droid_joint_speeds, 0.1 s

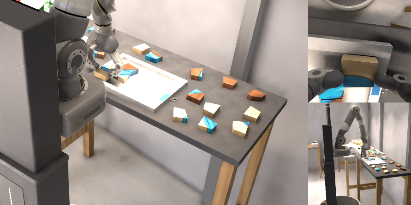R joints 4 22 26 138 -37 24 -51, 412 127 44, 7 1 -100, -6 100 1, 45, tips 0 -36 158, 30 95 176, 0 32 160, -30 95 176. Torso joints 771. Base. Camera -679 -729 926, 70 40 -59, 55 -83 9

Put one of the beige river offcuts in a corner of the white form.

[-0.12, 0.09, -0.13, 0.00, -0.10, -0.11, 0.15, 0.80, 0.000, 0.000, 0.000, 0.000, 0.000, 0.000, 0.000, 0.000, 0.000, 0.000, 0.000, 0.000, 0.000, 0.000, 0.000, 0.00]
